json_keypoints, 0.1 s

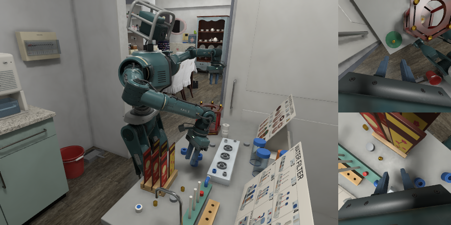R 408 -379 927, -21 -20 -96, -70 71 0, 33. L 360 341 1112, 0 0 -100, -76 -65 0, 33. Base. Camera 592 -1092 1436, -35 86 -37, 93 38 1
{"right": {"points": [433.1, -354.5, 1041.9, 426.5, -397.6, 927.0, 389.2, -360.1, 927.3]}, "left": {"points": [360.4, 340.4, 1231.6, 340.3, 323.5, 1111.6, 380.5, 357.6, 1111.7]}, "base": [0.0, 0.0, 0.000]}

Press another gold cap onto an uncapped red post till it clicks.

{"right": {"points": [436.2, -401.5, 1019.9, 423.4, -450.3, 907.9, 386.7, -412.1, 907.9]}, "left": {"points": [360.5, 340.3, 1231.5, 340.4, 323.5, 1111.5, 380.6, 357.6, 1111.6]}, "base": [-0.1, 0.0, 0.000]}
